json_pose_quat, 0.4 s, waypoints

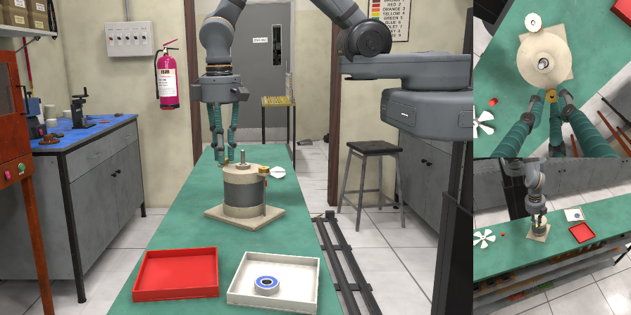R 544 -31 1004, -1 -1 -100, 14 99 -1, 24. Base. Camera 458 898 1232, 5 -97 -24, -100 -5 -3
{"arm": {"position": [0.544, -0.031, 1.004], "rotation": [0.003, -0.068, -0.998, 0.004], "gripper": 0.024}, "base": [0.000, 0.000, 0.000]}

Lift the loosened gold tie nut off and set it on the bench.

{"arm": {"position": [0.543, -0.032, 1.004], "rotation": [0.006, 0.375, -0.927, 0.001], "gripper": 0.019}}
